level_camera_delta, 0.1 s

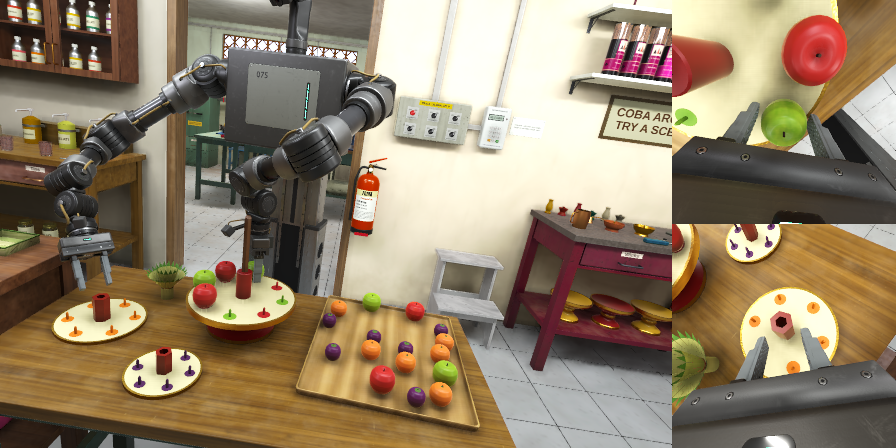R -537 488 869, 46 77 -45, -70 0 -71, 46. L -173 471 1000, 0 100 0, -41 0 91, 67. Base. Camera 578, 4 29 96, 99 -13 0

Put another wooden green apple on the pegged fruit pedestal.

R500500500 L500490501500500500500 B500500500
